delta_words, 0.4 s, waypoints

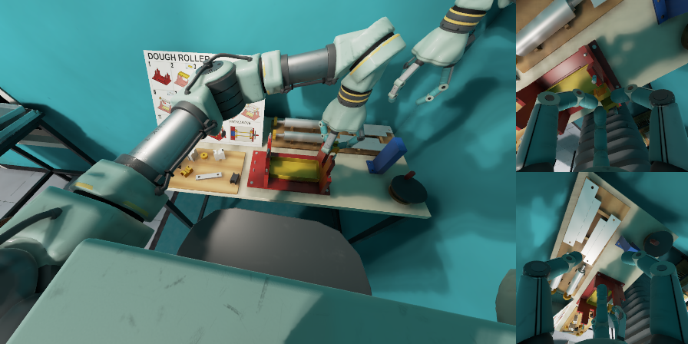R 416 279 459, 0 100 0, -12 0 -99, 66, tips 0 -41 146, 35 21 147, -35 20 147. L 209 367 337, 6 100 0, 99 -6 -13, 17, tips 0 22 133, 10 -9 129, -10 -9 130. Base. Camera 510, 0 83 56, 100 0 0

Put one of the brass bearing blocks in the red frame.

R right 0t500500500i500500500m500500500 L left 2 down 9 near 1 cw 1 tipright 2 close 14t500495497i499503499m501503499 B500500500
